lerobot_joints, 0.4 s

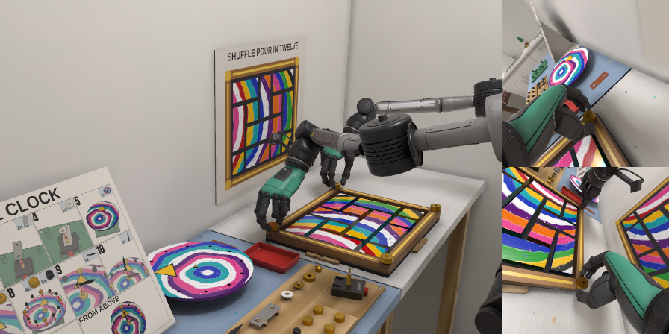R joints 65 41 -68 60 105 -60 -64, 591 -218 46, 2 3 -100, 37 93 3, 29, tips 15 25 124, 24 69 125, 6 70 125, -10 40 66, -21 39 59. L joints 74 5 -85 48 40 -100 121, 600 122 47, 1 2 -100, -21 -98 -3, 29, tips 15 -24 125, 24 -69 125, 7 -69 125, -10 -41 64, -22 -39 58. Torso joints 302. Base. Camera 7 1138 574, 51 -80 -32, -84 -55 1
{"right_j1.pos": 65.1, "right_j2.pos": 40.7, "right_j3.pos": -68.0, "right_j4.pos": 59.9, "right_j5.pos": 104.8, "right_j6.pos": -59.6, "right_j7.pos": -63.8, "right_grip.pos": 31, "right_thumb_x.pos": 15.0, "right_thumb_y.pos": 24.9, "right_thumb_z.pos": 123.9, "right_index_x.pos": 23.6, "right_index_y.pos": 69.1, "right_index_z.pos": 125.5, "right_middle_x.pos": 6.2, "right_middle_y.pos": 69.7, "right_middle_z.pos": 124.9, "right_ring_x.pos": -9.7, "right_ring_y.pos": 39.9, "right_ring_z.pos": 66.2, "right_little_x.pos": -21.4, "right_little_y.pos": 38.6, "right_little_z.pos": 59.4, "left_j1.pos": 74.3, "left_j2.pos": 5.3, "left_j3.pos": -84.7, "left_j4.pos": 48.1, "left_j5.pos": 40.1, "left_j6.pos": -99.7, "left_j7.pos": 121.5, "left_grip.pos": 31, "left_thumb_x.pos": 14.7, "left_thumb_y.pos": -24.3, "left_thumb_z.pos": 124.6, "left_index_x.pos": 23.6, "left_index_y.pos": -68.6, "left_index_z.pos": 125.3, "left_middle_x.pos": 6.6, "left_middle_y.pos": -68.8, "left_middle_z.pos": 125.3, "left_ring_x.pos": -10.0, "left_ring_y.pos": -40.9, "left_ring_z.pos": 64.1, "left_little_x.pos": -21.5, "left_little_y.pos": -38.6, "left_little_z.pos": 57.6, "t1.pos": 301.5, "forward.pos": 0.0, "left.pos": 0.0, "turn_left.pos": 0.0}

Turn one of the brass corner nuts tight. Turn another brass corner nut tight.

{"right_j1.pos": 65.2, "right_j2.pos": 40.8, "right_j3.pos": -68.0, "right_j4.pos": 60.0, "right_j5.pos": 104.7, "right_j6.pos": -59.5, "right_j7.pos": -63.6, "right_grip.pos": 23, "right_thumb_x.pos": 15.0, "right_thumb_y.pos": 28.8, "right_thumb_z.pos": 124.0, "right_index_x.pos": 23.6, "right_index_y.pos": 64.1, "right_index_z.pos": 125.5, "right_middle_x.pos": 6.2, "right_middle_y.pos": 65.7, "right_middle_z.pos": 124.9, "right_ring_x.pos": -9.8, "right_ring_y.pos": 40.7, "right_ring_z.pos": 65.5, "right_little_x.pos": -20.9, "right_little_y.pos": 38.8, "right_little_z.pos": 58.8, "left_j1.pos": 74.3, "left_j2.pos": 5.1, "left_j3.pos": -84.7, "left_j4.pos": 47.7, "left_j5.pos": 40.1, "left_j6.pos": -99.7, "left_j7.pos": 121.4, "left_grip.pos": 20, "left_thumb_x.pos": 14.7, "left_thumb_y.pos": -30.3, "left_thumb_z.pos": 124.5, "left_index_x.pos": 23.6, "left_index_y.pos": -63.6, "left_index_z.pos": 125.3, "left_middle_x.pos": 6.6, "left_middle_y.pos": -63.8, "left_middle_z.pos": 125.3, "left_ring_x.pos": -10.0, "left_ring_y.pos": -39.8, "left_ring_z.pos": 66.6, "left_little_x.pos": -21.3, "left_little_y.pos": -38.6, "left_little_z.pos": 58.6, "t1.pos": 301.5, "forward.pos": 0.0, "left.pos": 0.0, "turn_left.pos": 0.0}
